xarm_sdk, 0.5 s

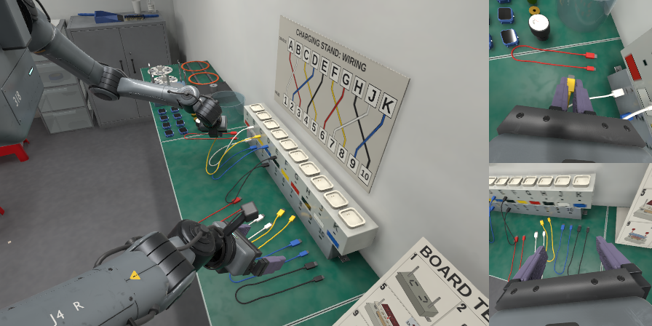R 460 -314 196, 72 27 -64, 35 -94 0, 94. L 546 321 78, 27 58 -77, 92 -39 3, 15. Base. Camera 294 -663 713, 27 74 -61, 94 -34 1
right.set_servo_cartesian([459.7, -313.8, 196.1, -179.9, -50.2, 20.4])
right.set_gripper_position(850)
left.set_servo_cartesian([545.8, 320.8, 77.8, 177.9, -39.5, 68.2])
left.set_gripper_position(136)
base.move(0.0, 0.0, 0.0)

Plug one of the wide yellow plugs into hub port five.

right.set_servo_cartesian([460.1, -313.8, 196.1, -179.9, -50.2, 20.4])
left.set_servo_cartesian([548.9, 306.9, 122.2, 177.9, -45.2, 47.3])
left.set_gripper_position(0)
base.move(-0.1, 0.1, 0.0)
